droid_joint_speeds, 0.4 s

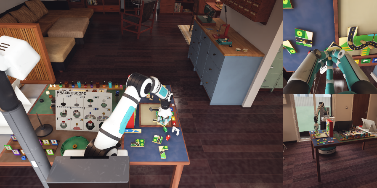R joints 36 46 89 -1 45 24, 541 -357 864, 0 -1 -100, 50 -87 1, 6, tips 0 -11 146, 10 -3 146, 6 9 147, -7 9 146, -11 -3 147. Torso joints 689. Base. Camera -452 -154 1880, 80 -3 -60, -2 -100 2

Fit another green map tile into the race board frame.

[-0.35, 0.35, -0.60, 0.00, 0.24, -1.05, 1.00, 0.000, 0.000, 0.000, 0.000, 0.000, 0.000, 0.000, 0.000, 0.000, 0.000, 0.000, 0.000, 0.000, 0.000, 0.000, 0.000, 0.000, 0.000, 0.000]
